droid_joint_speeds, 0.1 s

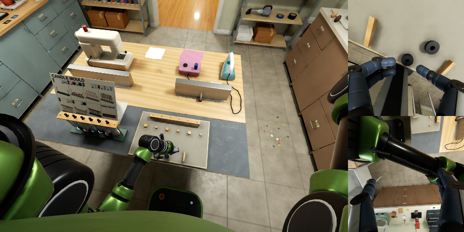R joints 29 79 128 20 115 -14, 234 -344 1587, 0 0 -100, 100 0 0, 126, tips 0 -75 146, 12 74 147, -12 74 147. L joints -13 -21 113 33 -71 120, 342 104 907, -1 2 -100, 38 -93 -2, 38, tips 0 28 129, 12 -27 131, -12 -27 130. Torso joints 779. Base. Head 10 59. Camera 100 11 1769, 51 9 -86, 18 -98 0

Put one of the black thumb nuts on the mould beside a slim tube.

[0.01, 0.00, 0.00, 0.00, 0.00, 0.00, 0.00, 0.000, 0.000, 0.000, 0.000, 0.000, 0.000, 0.000, 0.000, 0.000, -0.08, 0.03, -0.21, 0.01, 0.19, -0.03, 0.71, 0.000, 0.000, 0.000, 0.000, 0.013, -0.001, 0.000, 0.000, 0.000, 0.000, 0.000, 0.000, 0.00, 0.00, 0.00]
